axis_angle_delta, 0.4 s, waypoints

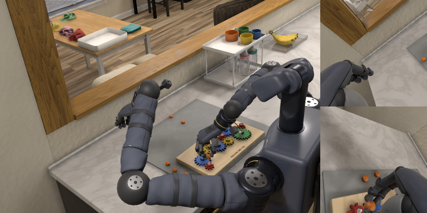R 394 -73 95, 0 0 -100, 76 65 0, 11, tips 14 32 124, 24 58 126, 6 59 125, -10 43 56, -22 42 51. L 540 159 320, 0 0 -100, -99 13 0, 96, tips 15 12 123, 21 -106 124, 4 -106 125, -13 -107 122, -28 -104 102. Base. Camera -274 998 1109, 55 -66 -52, -80 -59 -10

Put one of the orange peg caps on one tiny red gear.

right position: -0.1 -0.1 -0.2; rotation: -0.62 0.75 -0.22 0.2; gripper: 0.0; thumb: 0.1 1.1 -0.3; index: -0.1 -0.6 -0.2; middle: 0.0 -0.5 -0.2; ring: 0.0 0.0 0.0; little: 0.1 -0.1 0.0
left position: 0.0 0.0 0.0
base: 0.0 0.0 0.0
